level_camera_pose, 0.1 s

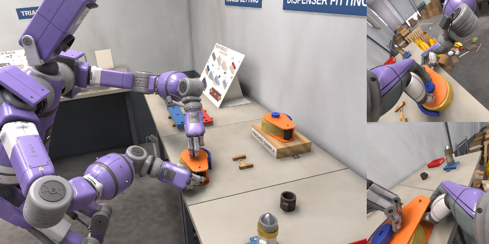R 7 566 784, 67 55 50, 60 0 -80, 8, tips 15 30 124, 15 61 125, 7 45 62, -10 43 56. L -8 517 874, 0 100 2, -6 -2 100, 34, tips 15 -22 124, 24 -71 126, 6 -70 126, -10 -43 57. Camera 1390, -3 42 91, 100 8 0
R502641446567555550560500420008t500500500i500500500m500500500r500500500 L498629468500600502494498600034t500500500i500500500m500500500r500500500

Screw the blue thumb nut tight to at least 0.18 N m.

R502641446567555550560500420000t503522492i504479492 L498629468500600501452499588036i500499500m501499500r500501505
